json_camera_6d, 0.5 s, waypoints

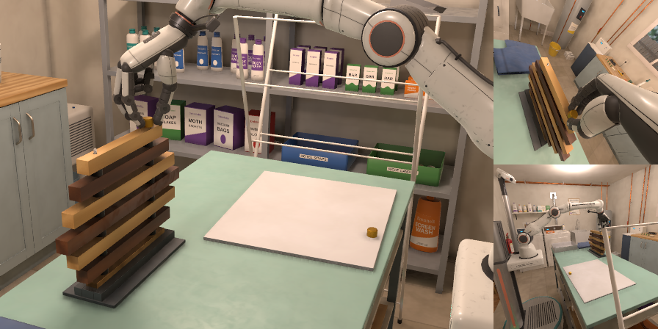R -209 -101 1283, -2 94 34, -96 7 -27, 16, tips 21 48 176, 34 85 178, 8 85 177, -14 57 90, -30 56 81. Base. Camera 664, 2 -94 -34
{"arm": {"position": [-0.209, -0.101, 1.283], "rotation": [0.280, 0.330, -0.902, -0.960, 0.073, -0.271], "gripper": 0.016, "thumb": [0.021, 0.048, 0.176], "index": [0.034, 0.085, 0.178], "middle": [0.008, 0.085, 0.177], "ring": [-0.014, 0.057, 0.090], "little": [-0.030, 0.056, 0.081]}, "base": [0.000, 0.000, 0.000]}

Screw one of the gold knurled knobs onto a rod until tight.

{"arm": {"position": [-0.209, -0.101, 1.281], "rotation": [-0.229, 0.327, -0.917, -0.973, -0.104, 0.205], "gripper": 0.000, "thumb": [0.022, 0.057, 0.174], "index": [0.033, 0.079, 0.177], "middle": [0.008, 0.081, 0.176], "ring": [-0.014, 0.058, 0.082], "little": [-0.030, 0.058, 0.075]}, "base": [0.000, 0.000, 0.000]}
